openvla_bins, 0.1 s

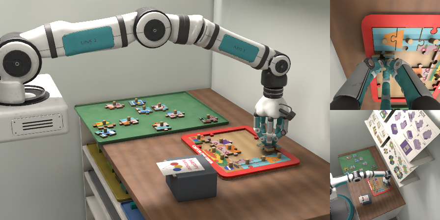R 330 97 1525, 0 94 34, -84 -18 50, 6, tips 0 -10 146, 8 -3 145, 6 7 146, -4 12 147, -11 -8 147. Base. Camera 1423, 0 -94 -34

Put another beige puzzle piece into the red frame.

128 128 128 128 129 130 8 128 128 128 128 128 128 128 128 128 128 128 128 128 128 128 128 128 128
